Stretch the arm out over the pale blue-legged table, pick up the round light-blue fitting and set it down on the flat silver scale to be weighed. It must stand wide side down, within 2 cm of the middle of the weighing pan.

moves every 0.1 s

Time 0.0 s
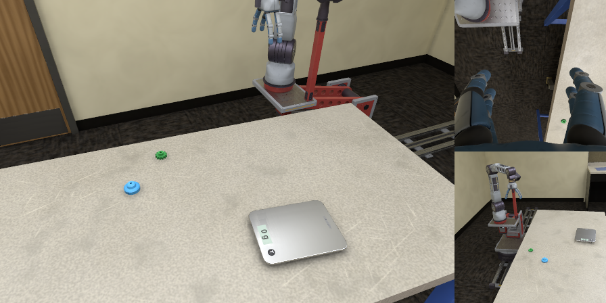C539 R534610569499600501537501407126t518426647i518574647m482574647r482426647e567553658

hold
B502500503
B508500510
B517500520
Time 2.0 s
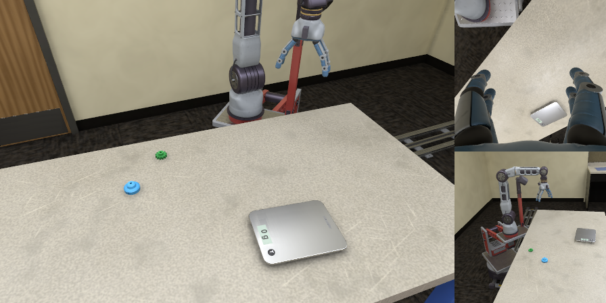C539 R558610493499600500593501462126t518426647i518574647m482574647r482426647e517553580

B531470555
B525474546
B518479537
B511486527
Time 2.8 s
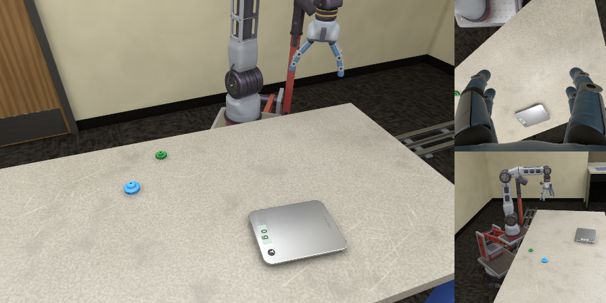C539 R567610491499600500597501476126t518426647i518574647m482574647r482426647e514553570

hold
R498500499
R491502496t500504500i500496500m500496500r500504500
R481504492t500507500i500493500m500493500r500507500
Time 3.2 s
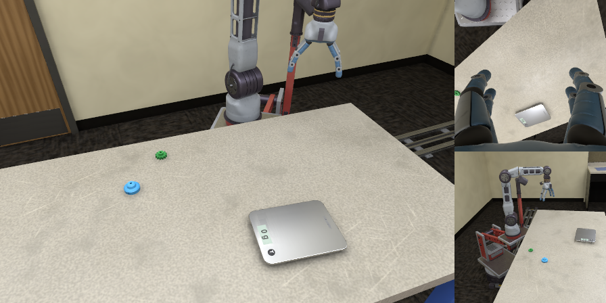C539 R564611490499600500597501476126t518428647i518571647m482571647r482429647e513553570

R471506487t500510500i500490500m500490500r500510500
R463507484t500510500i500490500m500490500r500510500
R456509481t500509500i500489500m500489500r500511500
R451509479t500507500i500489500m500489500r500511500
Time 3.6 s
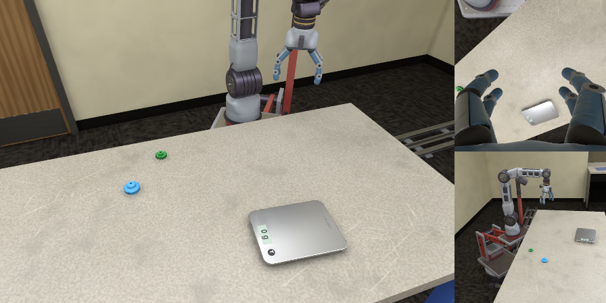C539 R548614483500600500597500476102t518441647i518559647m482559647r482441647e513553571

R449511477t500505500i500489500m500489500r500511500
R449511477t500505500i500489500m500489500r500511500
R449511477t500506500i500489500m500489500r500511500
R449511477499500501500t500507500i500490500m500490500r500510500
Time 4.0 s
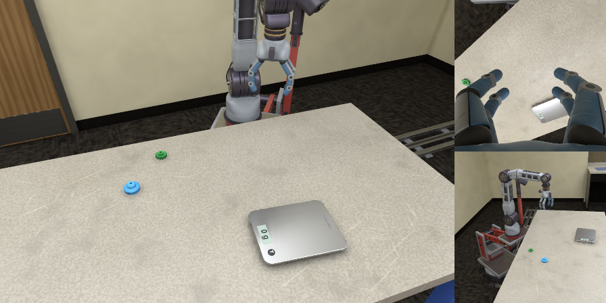C539 R527618473500600501597500476082t518447647i518546647m482546647r482454647e514553568

R449511477t500508500i500496500m500496500r500504500
R449512477t500509500i500497500m500497500r500503500
R448512477t500498500
R448513477t500504499i500486498m500486498r500514498
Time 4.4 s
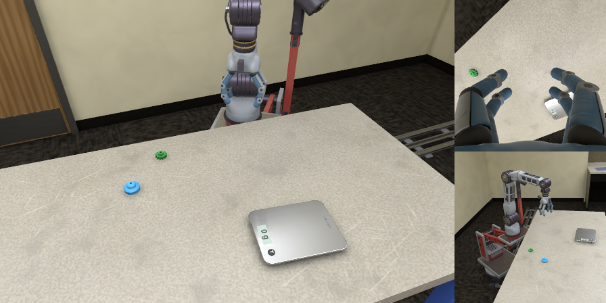C539 R505623464500600500597500476072t518453647i518542647m482542647r482458647e514554560

R449513477t500499500i500499500m500499500r500501500
R450513477t500504500i500501500m500501500r500499500
R449513477t500503500i500501500m500501500r500499500
R449514478t500504500i500503500m500503500r500497500
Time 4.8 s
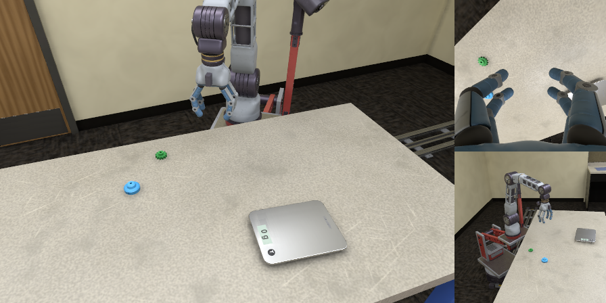C539 R484629455500600500597500476065t518457647i518538647m482538647r482462647e509556548

R449515478
R450515478
R450516477
R450517478
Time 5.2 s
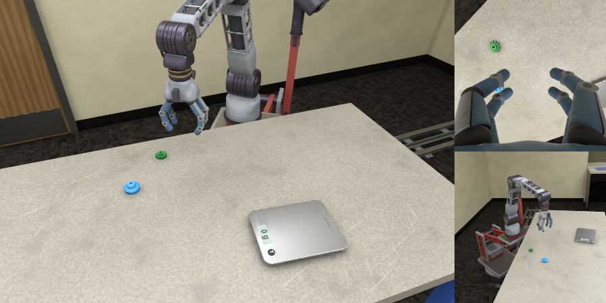C539 R463635445500600500597500476066t518459647i518541647m482541647r482459647e501560534

R450519478
R451520478
R452522479
R453523480
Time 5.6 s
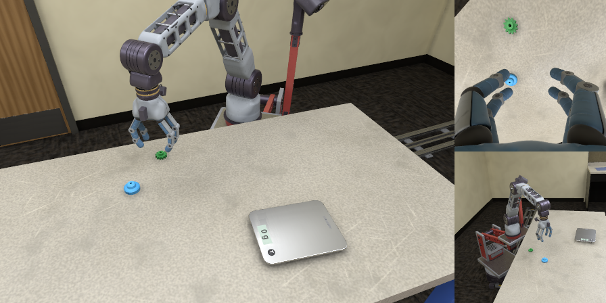C539 R443644436500600501597500476066t518459647i518541647m482541647r482459647e489568521

R454526480
R457528481499500500500
R465529484
R475528489
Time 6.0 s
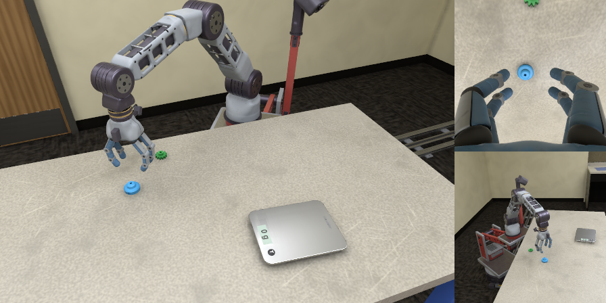C539 R428654430501600500597499476066t518459647i518541647m482541647r482459647e478579510

R485524493
R493519497
R498511499
hold
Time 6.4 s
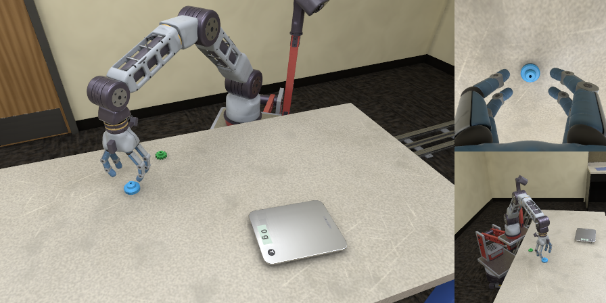C539 R424662428500600500597500476066t518459647i518541647m482541647r482459647e475583507

hold
hold
R500506498t500504500i500497500m500497500r500503500
R499513497t500505500i500495500m500495500r500505500
R499519497t500502500i500496500m500496500r500504500
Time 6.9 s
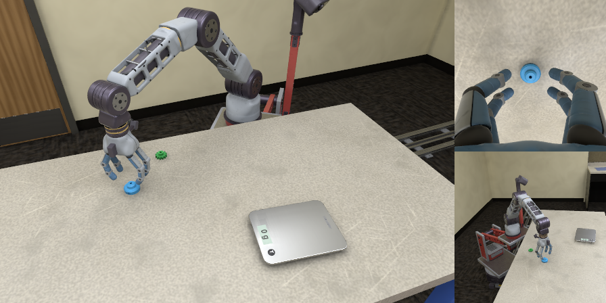C539 R424666427500600500597500476059t518462647i518538647m482538647r482462647e474583506

R499520498t500511498i500483497m500483497r500517497
R499520498t500501500i500499500m500499500r500501500
R499518499
R500515500
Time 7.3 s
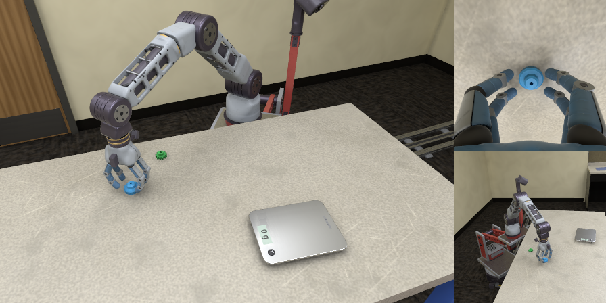C539 R424673427500600500597500477053t518465647i518534646m482534646r482466646e473586504

R500512500
R500508500
R500506500
hold
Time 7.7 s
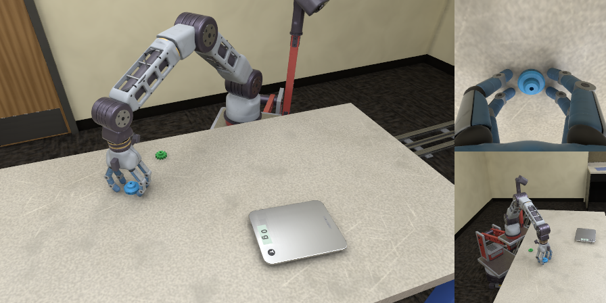C539 R424676427500600500597500477056t518464647i518536647m482536647r482464646e473586504

hold
Rt500502500i500498500m500498500r500502500
Rt500505500i500495500m500495500r500505500
hold
Rt500505500i500495500m500495500r500505500
Rt500505500i500495500m500495500r500505500
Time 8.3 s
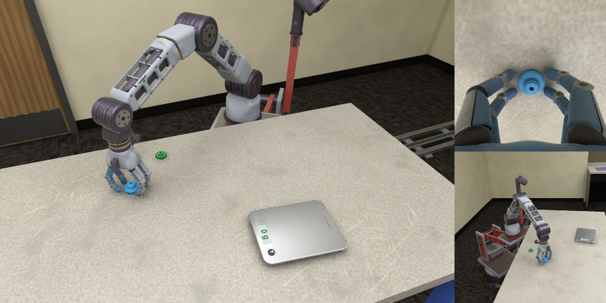C539 R424676427500600500597500477048t518468647i518532647m482531647r482468647e473586504

Rt500506500i500495500m500495500r500505500
Rt500506500i500495500m500495500r500505500
Rt500506500i500495500m500495500r500505500
Rt500506500i500495500m500495500r500505500
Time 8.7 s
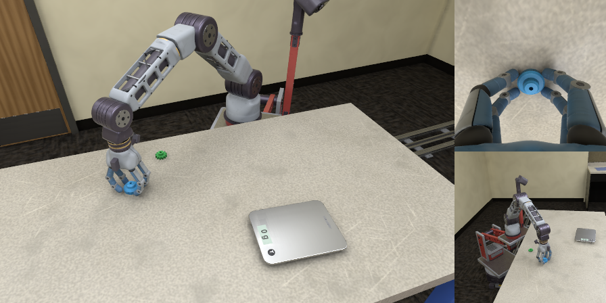C539 R423676427500600500597500477037t518474647i518527647m482526647r482474646e473586504

Rt500506500i500495500m500495500r500505500
Rt500501500i500495500m500498500r500505500
Rt500503499i500498499m500498499r500501499
Rt500508497i500490497m500490497r500508497
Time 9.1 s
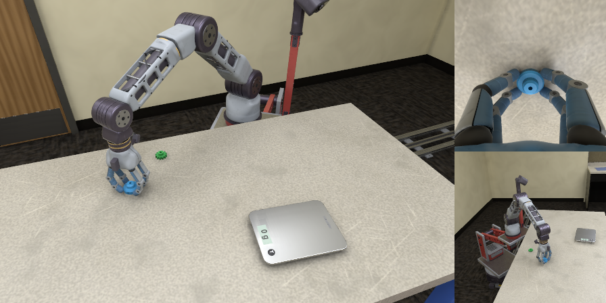C539 R423676427500600500597500477034t518475647i518525647m482524647r482476647e473586504

Rt500514495i500484494m500483494r500516494
R501500500t500516495i500479493m500479493r500520493
R501495500m500480493
R503489499
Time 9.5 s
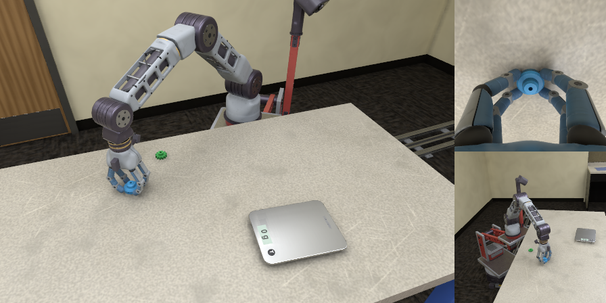C539 R424676427500600500597500477030t519478646i518523646m482522646r482478646e473586504

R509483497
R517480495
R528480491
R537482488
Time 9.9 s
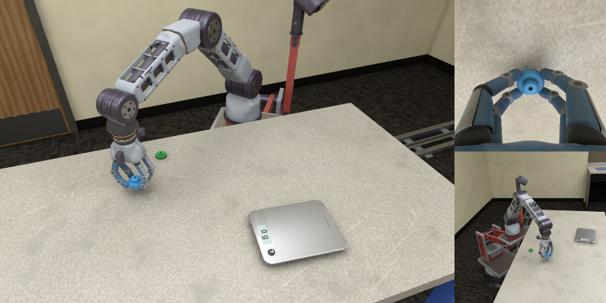C539 R430668425500600500597500476030t519478646i518523646m482522646r482478646e477583505

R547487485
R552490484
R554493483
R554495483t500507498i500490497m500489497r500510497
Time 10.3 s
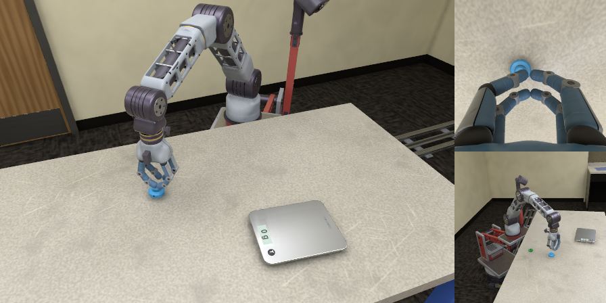C539 R451664418500600500597500476000t519491642i518506641m482506641r482493641e487580504

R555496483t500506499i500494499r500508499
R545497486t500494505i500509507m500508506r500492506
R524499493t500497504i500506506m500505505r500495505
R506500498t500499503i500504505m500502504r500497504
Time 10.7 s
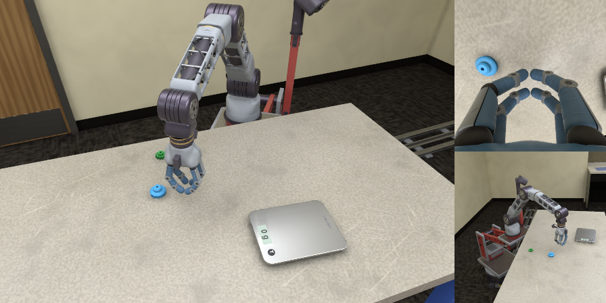C539 R468663413499600500597500477005t519489646i518510645m482510645r482490645e495579502

Rt500503501i500498501m500498501r500502501
R500500500500500500500t500505500i500495500m500495500r500504500
R497500502t500497500i500503500m500504500r500497500
R488500505t500492500i500508500m500508500r500493500
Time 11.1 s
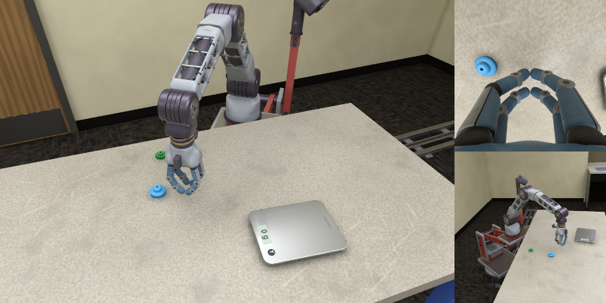C539 R468663413500600500597500476000t519492647i518508647m482508647r482491646e495579502

R477500509t500488500i500512500m500512500r500489500
R467500513t500488500i500513500m500513500r500488500
R463500515t500488500i500513500m500513500r500488500
R462500515t500489500i500512500m500513500r500487500
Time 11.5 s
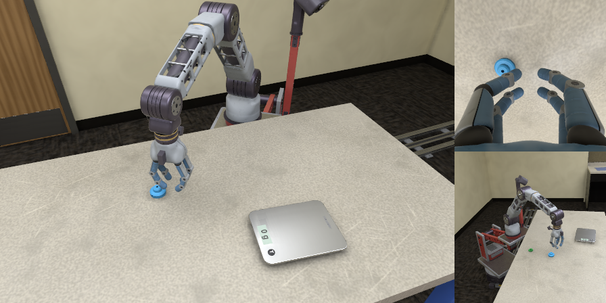C539 R456663418500600500597500476029t519477647i518522647m482522647r482478646e490578505

R466500514t500489500i500512500m500512500r500488500
R473500511t500489500i500512500m500512500r500488500
R481500507t500489500i500512500m500512500r500488500
R490500503t500492500
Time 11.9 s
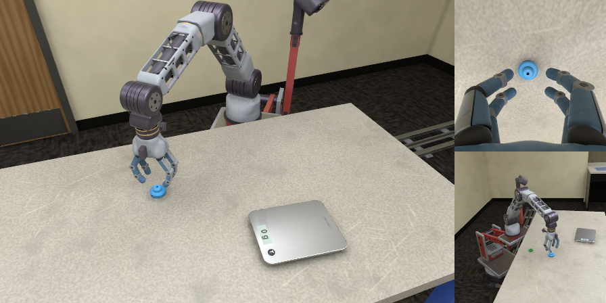C539 R445663422500600500597500476056t519464647i518536647m482536647r482464647e485579506

R497500501
hold
hold
R501509501t500503500i500497500m500497500r500503500
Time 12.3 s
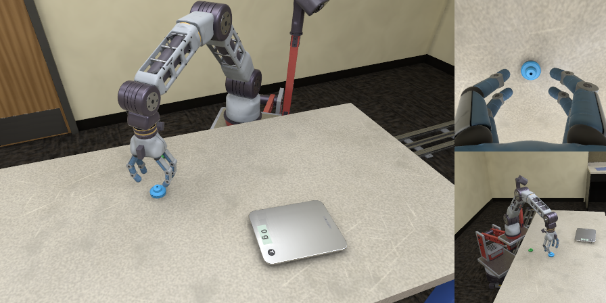C539 R444663423500600500597500476065t519459647i518540647m482541647r482459647e484579506

R501517501t500501500i500498500m500498500r500502500
R501523501t500505499i500492499m500492499r500508499
R500523501t500501500i500499500m500499500r500501500
R500521501t500502500i500498500m500498500r500502500
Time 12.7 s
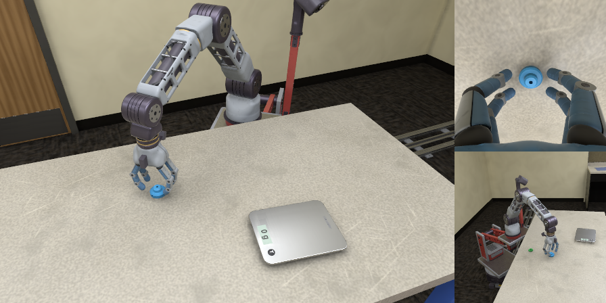C539 R444672423500600500597500477057t519463646i518536646m482536646r482464646e484580505

R500516500t500501500
R500511500
R500508500t500501500
R500504500
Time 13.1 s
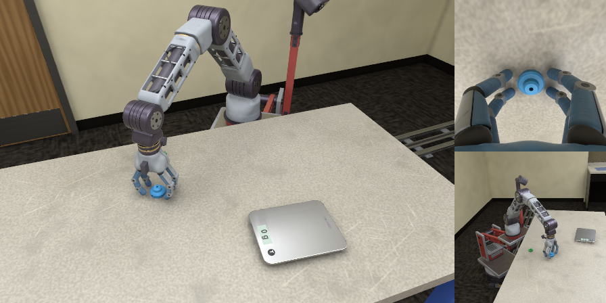C539 R444676423500600500597500477056t519464646i518536647m482536647r482464646e483581504

hold
hold
R500502500
R500503500
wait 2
Rt500503500i500497500m500497500r500503500
Rt500505500i500495500m500495500r500505500
hold
Rt500505500m500495500
